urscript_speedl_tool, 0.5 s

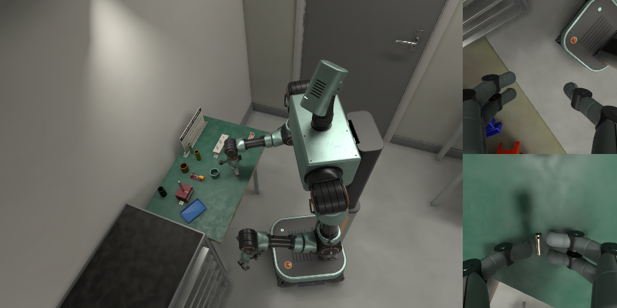R -156 1524 956, 0 100 0, -27 0 96, 14, tips 0 -16 129, 12 15 131, -12 15 131. L -70 1404 409, 2 100 -3, 80 0 61, 59, tips 0 39 146, 12 -37 146, -12 -38 147. Base. Camera 1533, -10 81 57, 99 12 0

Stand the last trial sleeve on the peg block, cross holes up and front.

speedl(in_tool([0.000, 0.001, 0.019, 0.00, 0.00, 0.00]), a=5) # right
rq_move(226) # right
set_thumb([0.000, 0.000, 0.000]) # right
set_index([0.000, 0.000, 0.000]) # right
set_middle([0.000, 0.000, 0.000]) # right
speedl(in_tool([0.000, 0.000, 0.000, 0.00, 0.00, 0.00]), a=5) # left
rq_move(134) # left
set_thumb([0.000, 0.000, 0.000]) # left
set_index([0.000, 0.000, 0.000]) # left
set_middle([0.000, 0.000, 0.000]) # left
set_base([0.000, 0.000, 0.000])
